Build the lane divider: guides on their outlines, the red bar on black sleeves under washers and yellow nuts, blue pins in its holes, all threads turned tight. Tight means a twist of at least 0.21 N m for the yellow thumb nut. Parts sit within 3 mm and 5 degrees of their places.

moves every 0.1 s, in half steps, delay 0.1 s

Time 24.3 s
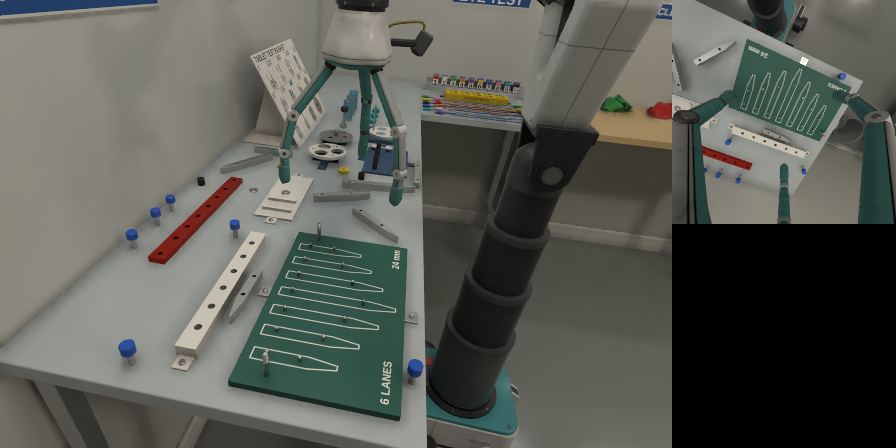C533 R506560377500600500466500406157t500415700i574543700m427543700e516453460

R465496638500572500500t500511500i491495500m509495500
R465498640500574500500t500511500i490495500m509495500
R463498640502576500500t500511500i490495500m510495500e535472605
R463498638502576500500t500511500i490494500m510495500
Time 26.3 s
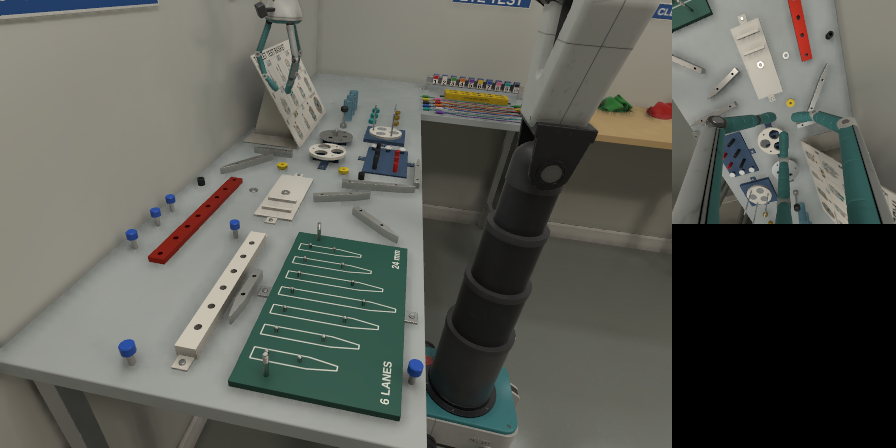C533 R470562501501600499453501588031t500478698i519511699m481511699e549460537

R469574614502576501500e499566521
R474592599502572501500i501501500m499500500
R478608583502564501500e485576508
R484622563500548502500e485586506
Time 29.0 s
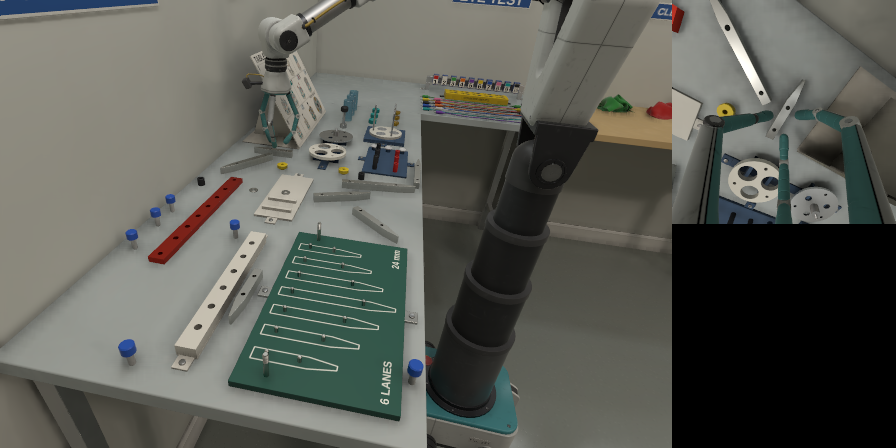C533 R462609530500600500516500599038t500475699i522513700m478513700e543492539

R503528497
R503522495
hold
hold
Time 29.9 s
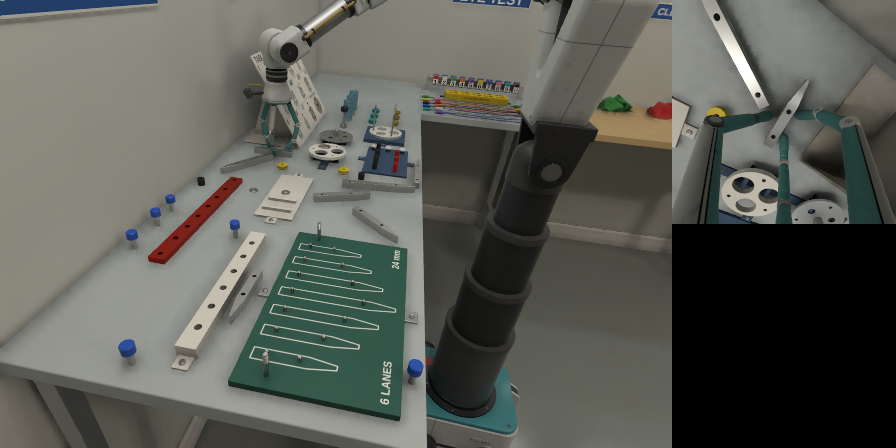C533 R462615530500600500516500599035t500477700i521512700m479512700e542495538

Rt500513498
Rt500515497
Rt500516496
Rt500517495i499496499m500496499
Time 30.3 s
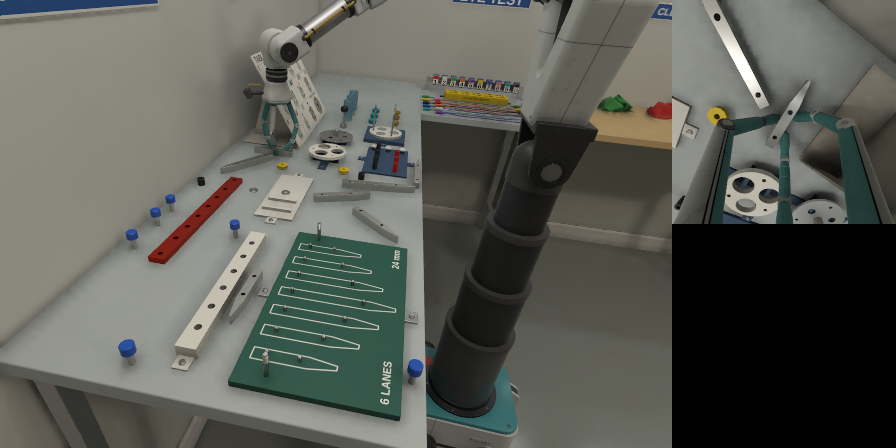C533 R462615530500600500516500599024t500487701i518512700m483512700e542495538

Rt500518494i499492499m501491499
Rt500519493i498487498m501487498
Rt500520492i498483497m501483497
Ri496481497m503482497
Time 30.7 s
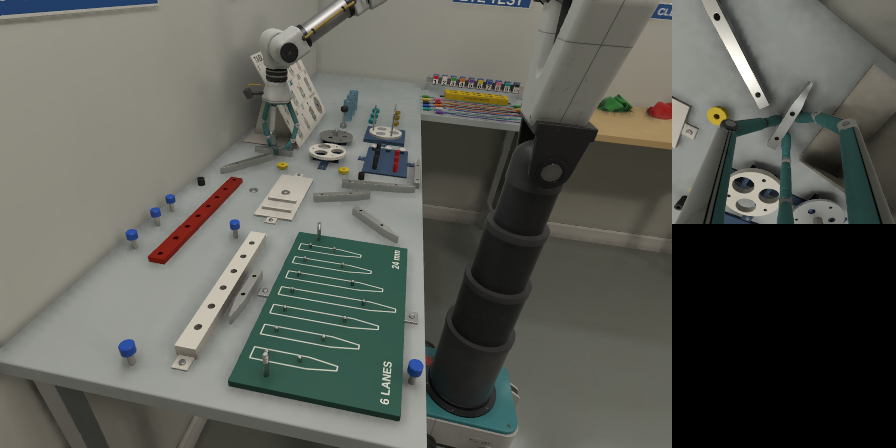C533 R462615530500600500516500599024t500491701i518514700m482514700e542495538

hold
hold
R503478495
R504456493500496500500e503478505
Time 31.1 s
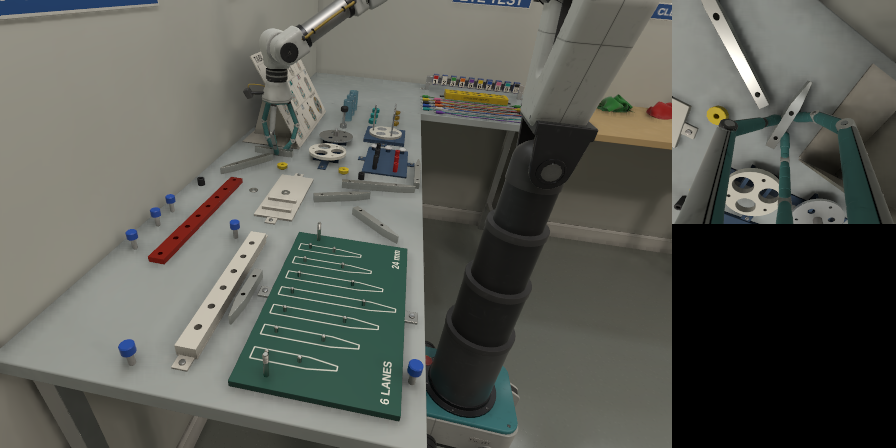C533 R462615530500600500516500599023t500489701i517512700m482512700e542495538

R507422476500484500500e513458513
R514400454500468500500e520442514
R523404423500446500500
R534426398502426500500
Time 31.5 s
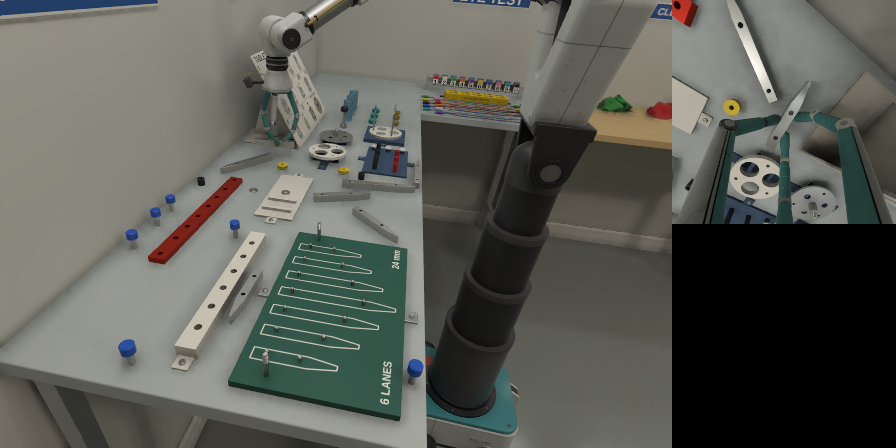C533 R463605526500600500508500600023t500489701i517512700m482512700e544488540

R539458378501412498500
R539478370501408498500e487488489
R539492368501408498500e477492481
R540496365500408498500e469490472
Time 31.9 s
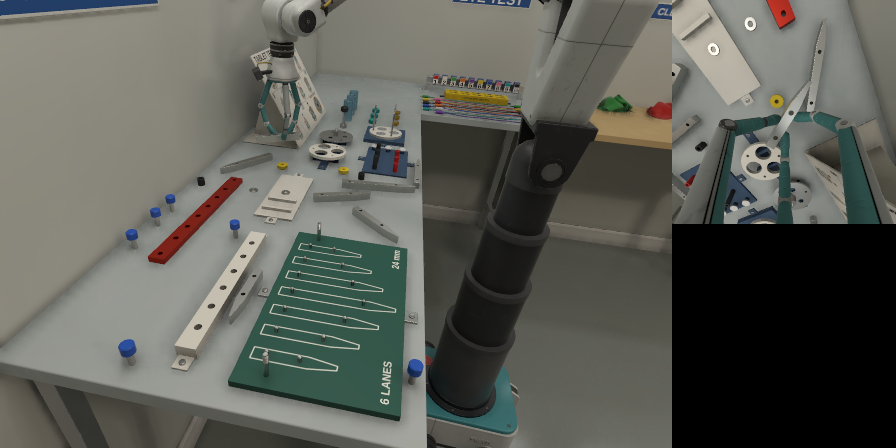C533 R469596507500600501460499592023t500489701i517512700m482512700e545483541

R541496367500408498500e469494472
R541496367500408498500e463494466
R541496367500408498500e460496462
R543498367500408498500e454498453
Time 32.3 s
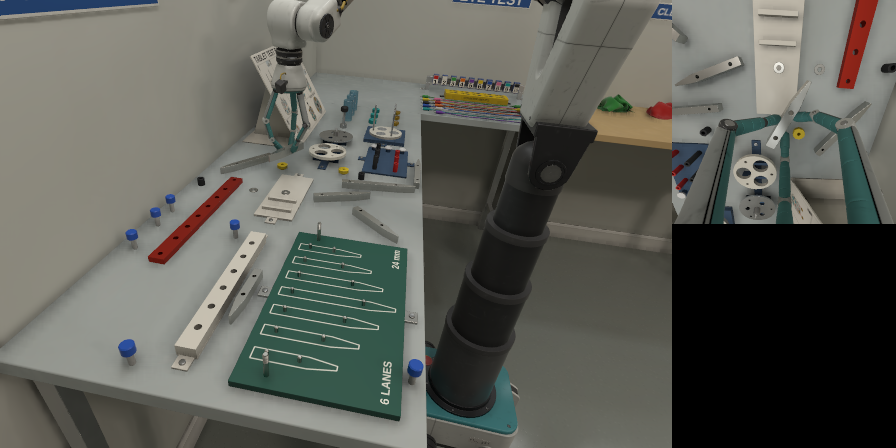C533 R476596484500600502417499555023t500489701i517512700m483512700e539481535

R541496367500406498500e453498449
R541498367500408498500e449498440
R541496367500408498500e447500432
R541496367500408498500e448500428
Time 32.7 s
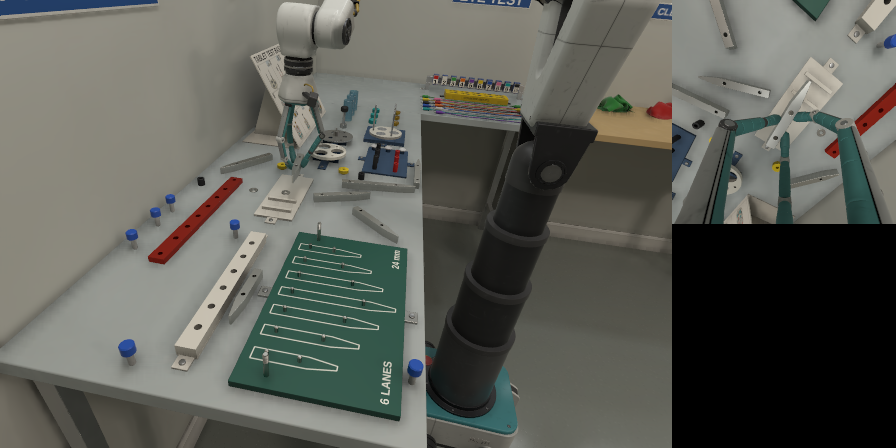C533 R483596461500600502400500501023t500489701i518512700m483512700e530480525

R543496367500408498500e448500420
R541496367500408498500e448502411
R541496367499408496500e451502407
R541498369499408496500e454506400
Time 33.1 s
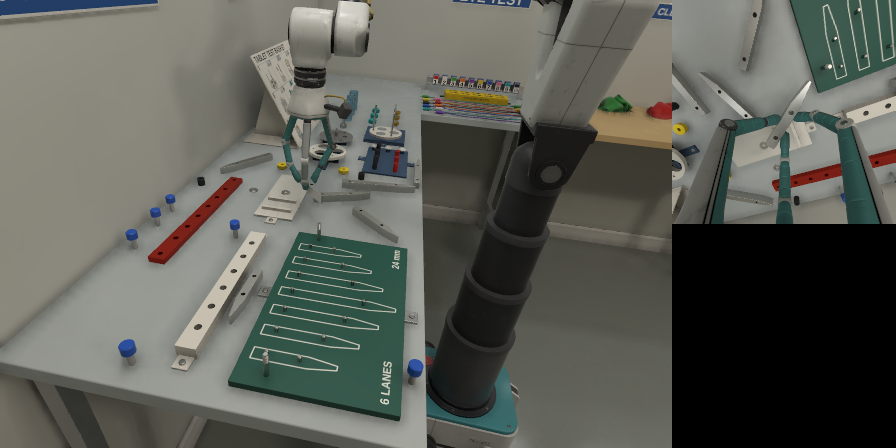C533 R491596438500600503415502448023t500489701i518512700m483512700e520479511

R541506369501408496500
R540516373500410498500
R533538396500426498500
R523554425500444498500
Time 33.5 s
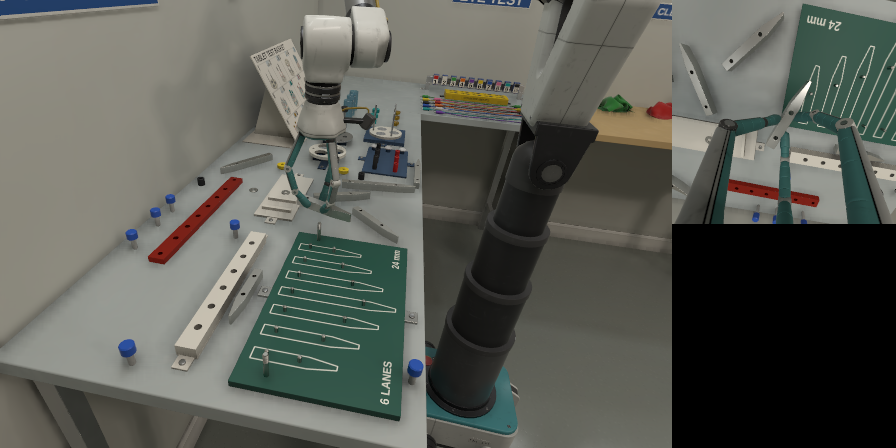C533 R498597415501600504456504410023t500489701i518512700m483512700e512481492

R515556458500466498500
R508544480500482500500
R504524493
hold
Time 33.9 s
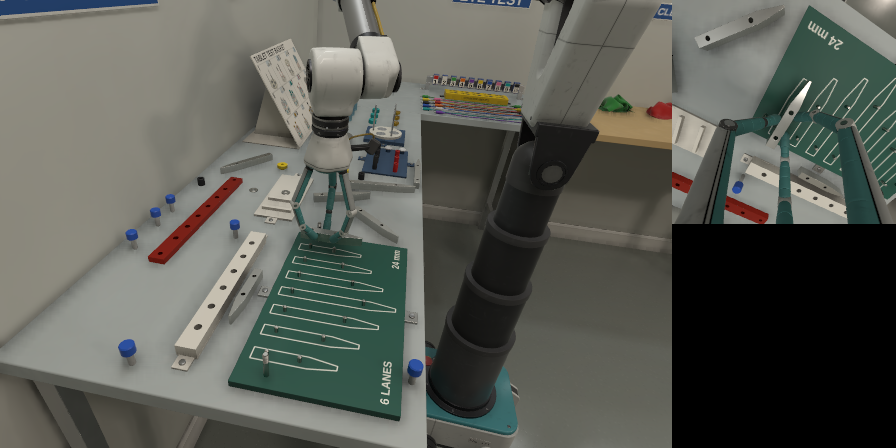C533 R500607405501600504481504402023t500489701i518512700m483512700e510489482

hold
hold
hold
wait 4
R500498498
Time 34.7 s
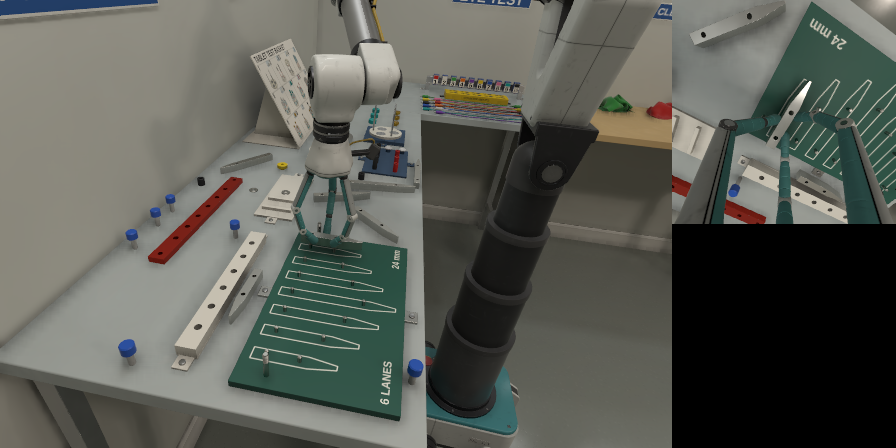C533 R501608405501600504482504402023t500489701i518512700m483512700e510490482

hold
R501500498
hold
hold
R501496498
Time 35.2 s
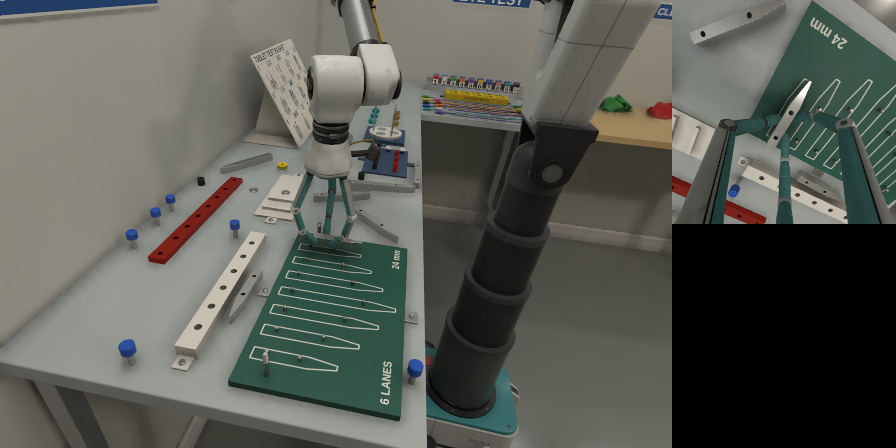C533 R501608405501600504482504402023t500489701i518512700m483512700e510490481

Re500492498
R500500500500500498500
R500504500499502496500
R500508500
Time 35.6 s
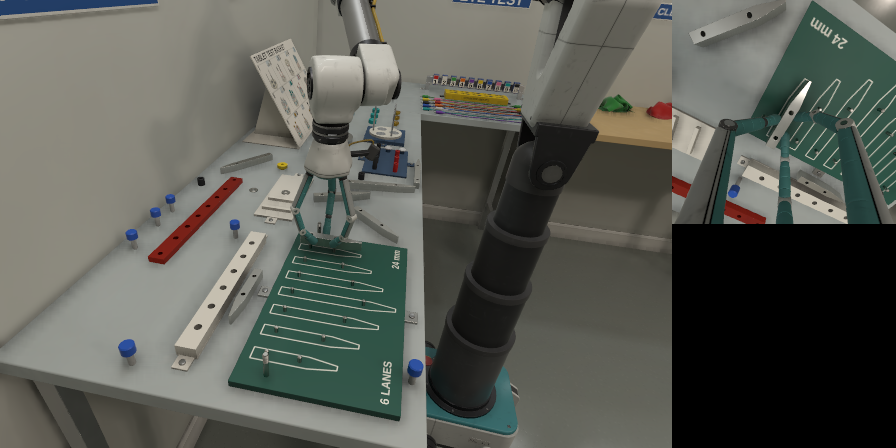C533 R500609405501600504482504402023t500489701i518512700m483512700e509489481

R500508500
R501508498
R501508498
R501510498
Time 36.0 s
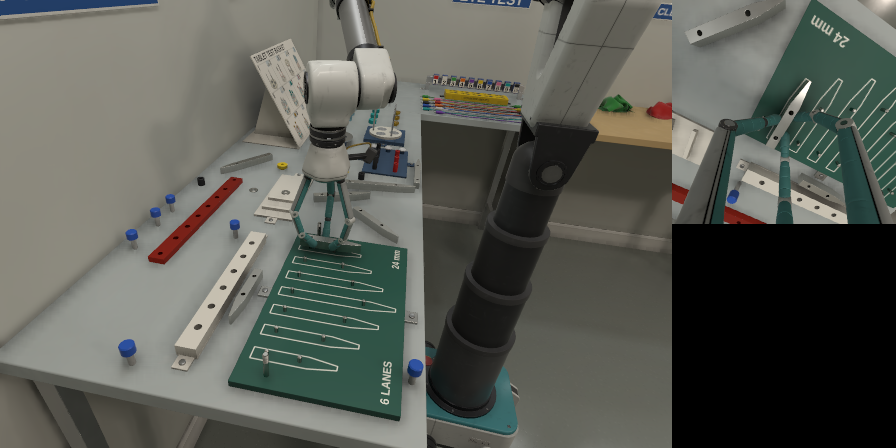C533 R500611406502600503481504402023t500489701i517512700m483512700e510491481

R501508498
hold
hold
R502498500
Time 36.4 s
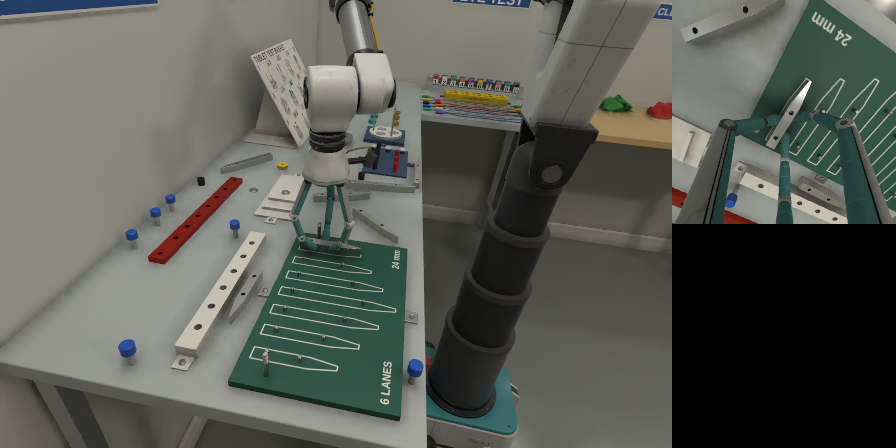C533 R500612406502600503481504402023t500489701i517512700m483512700e509492481

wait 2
R501498498
Rt500490500i509505500m491505500
Rt500492499i511507500m489507500
Rt500493498i511507500m489507500
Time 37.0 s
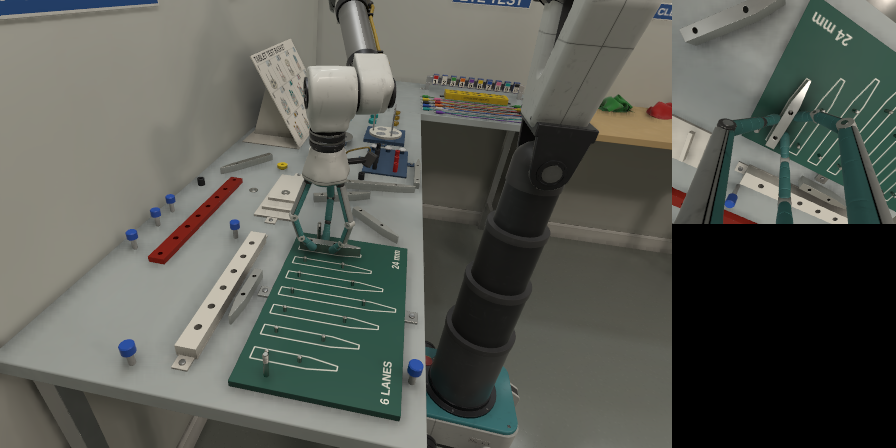C533 R500612406502600503481504402030t500485701i521513700m479513700e509492481

R501500498t500494499i507505500m493504500
Rt500499500i501499500m499499500
Rt500502501i498497500m502497500
Rt500504500i497497499
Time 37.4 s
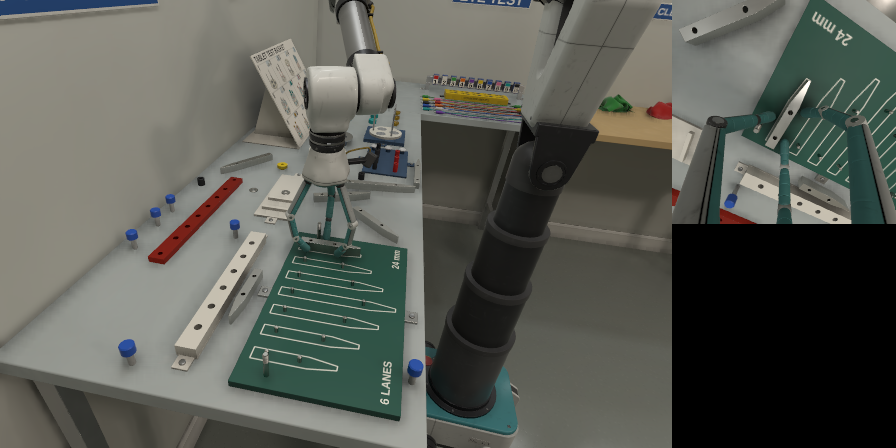C533 R500612406502600503481504402047t500479700i529518700m471518700e509492481

hold
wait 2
R502478501t500492500i495497500m505497500
R504458509500498500500
R509434537500492500500
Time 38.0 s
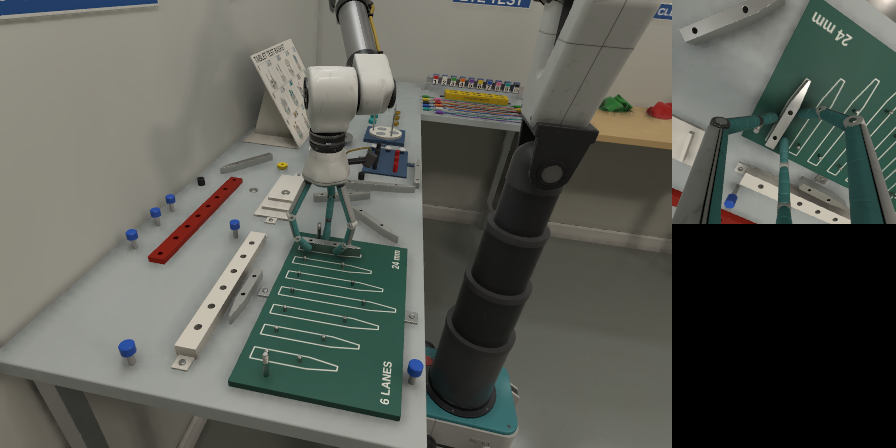C533 R500612406502600503481504402040t500480699i526515699m474515700e509492481

R514426571500486500500t500499500i499499500e522432577
R521440608498480500500
R525464632498476500500
R527484644498472500500
